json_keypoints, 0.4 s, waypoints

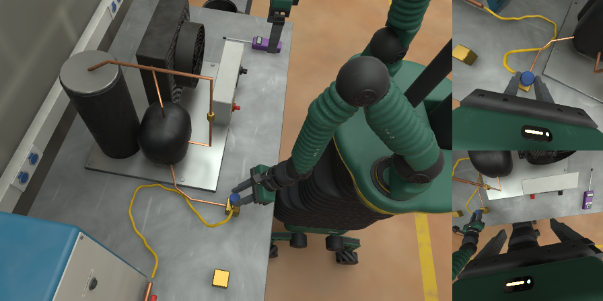R 431 -132 499, 0 0 -100, 0 -100 0, 110. L 478 218 133, 57 8 -82, 14 -99 0, 35. Camera 539 575 1097, -1 -48 -88, -100 -7 5
{"right": {"points": [431.0, -132.2, 619.0, 430.7, -67.3, 499.0, 430.8, -197.3, 499.0]}, "left": {"points": [409.4, 208.1, 231.4, 481.5, 190.8, 133.2, 473.9, 244.9, 133.3]}}

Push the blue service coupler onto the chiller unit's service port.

{"right": {"points": [430.7, -132.3, 619.0, 430.5, -67.3, 499.0, 430.6, -197.3, 499.0]}, "left": {"points": [408.6, 208.2, 220.9, 480.1, 195.6, 122.7, 473.8, 240.4, 122.8]}}
